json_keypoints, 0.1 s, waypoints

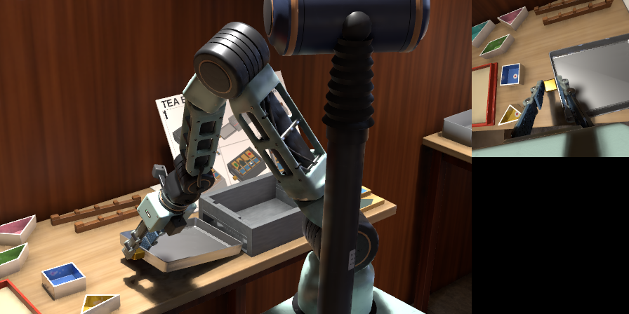R 502 92 84, 58 9 -81, 3 -100 -9, 32. Base. Camera -718 921 943, 68 -62 -40, -67 -74 1
{"arm": {"points": [432.2, 81.0, 180.9, 500.9, 117.5, 85.9, 502.3, 66.0, 81.3]}, "base": [0.0, 0.0, 0.000]}

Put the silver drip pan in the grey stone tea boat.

{"arm": {"points": [431.2, 78.0, 184.9, 500.5, 97.6, 88.4, 501.0, 77.6, 86.8]}}
